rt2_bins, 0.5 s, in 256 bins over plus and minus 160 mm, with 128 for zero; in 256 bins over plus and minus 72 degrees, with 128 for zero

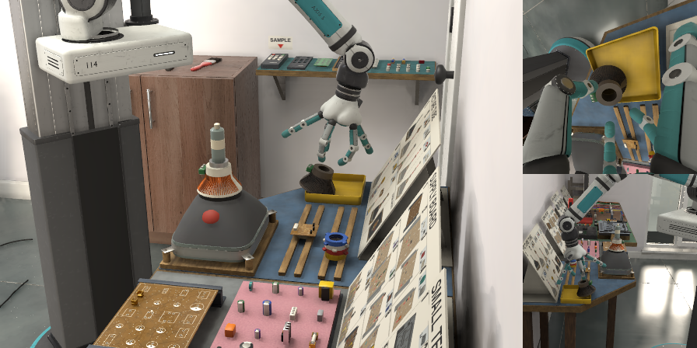R 406 452 113, -17 -20 -96, 88 -47 -5, 68, tips 0 -42 146, 113 -36 129, 25 34 147, -25 34 147, -113 -36 129. Base. Camera 1675 -618 710, -77 52 -37, 57 82 -2

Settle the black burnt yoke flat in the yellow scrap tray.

0 124 121 101 128 134 127 157 128 130 128 128 128 127 127 127 128 129 127 128 129 128 128 128 128 128
